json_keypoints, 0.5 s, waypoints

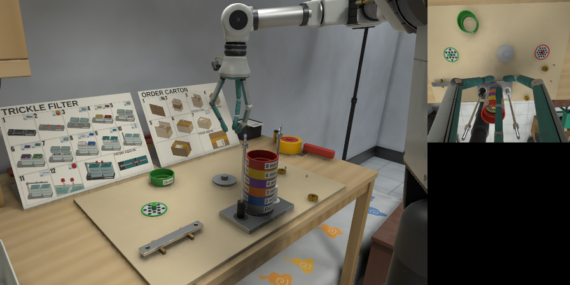R 378 -439 1042, 0 0 -100, -90 -43 1, 24, tips 0 -19 199, 16 9 199, -16 9 199. Base. Camera 208 407 1301, 24 -91 -33, -96 -26 2
{"arm": {"points": [378.2, -439.2, 1161.6, 397.5, -429.9, 1041.5, 357.6, -449.0, 1041.7], "thumb": [0.0, -19.0, 199.3], "index": [15.8, 9.1, 199.1], "middle": [-15.8, 9.3, 199.1]}, "base": [0.0, 0.0, 0.000]}

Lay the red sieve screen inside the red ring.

{"arm": {"points": [374.4, -449.1, 1158.9, 395.0, -438.8, 1038.9, 353.6, -458.6, 1038.9], "thumb": [0.0, -19.4, 199.4], "index": [16.7, 9.8, 199.4], "middle": [-16.8, 9.8, 199.3]}, "base": [-18.9, -25.0, -0.051]}
